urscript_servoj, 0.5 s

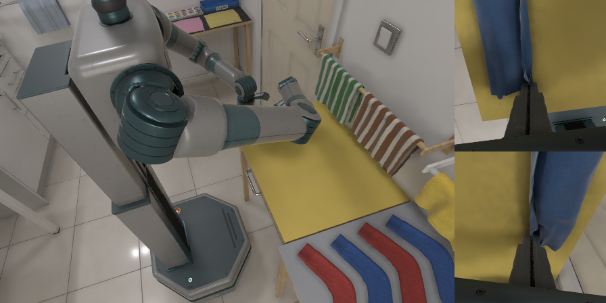R joints 59 -9 -97 57 38 -58 -94, 670 192 778, 44 15 -89, 1 98 17, 2. L joints 33 42 -73 120 43 -89 71, 390 195 775, 0 0 -100, -2 -100 0, 2. Torso joints 826. Base. Camera 132 -585 1641, 12 63 -77, 95 -30 -9
servoj([1.0333, -0.1543, -1.7009, 0.9988, 0.6709, -1.0041, -1.6385]) # right
rq_move(252) # right
servoj([0.5748, 0.7398, -1.2719, 2.1024, 0.7560, -1.5597, 1.2384]) # left
rq_move(251) # left
set_torso([0.826])
set_base([0.000, 0.000, 0.0000])

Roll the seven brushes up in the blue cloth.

servoj([1.0315, -0.1764, -1.6990, 0.9688, 0.6754, -0.9994, -1.6471]) # right
rq_move(255) # right
servoj([0.5789, 0.7613, -1.2761, 2.1051, 0.7644, -1.5445, 1.2316]) # left
rq_move(255) # left
set_base([0.000, 0.000, 0.0002])
